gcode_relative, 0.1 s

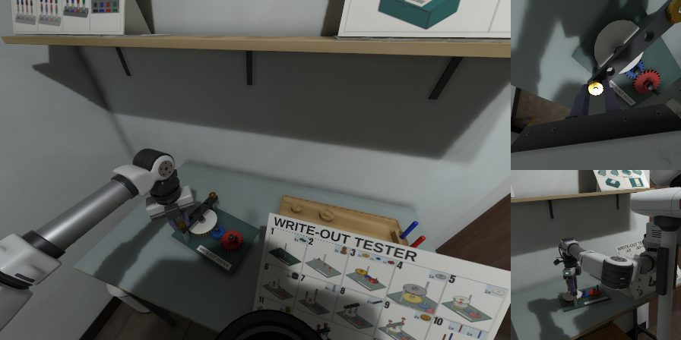R 525 294 1011, -1 0 -100, 59 -80 0, 24. Base. Camera 254 15 1474, 77 14 -62, 17 -98 0

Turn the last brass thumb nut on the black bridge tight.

G91 G1 X0.0 Y0.0 Z0.0 A0.0 B-0.1 C-11.9 S0.0
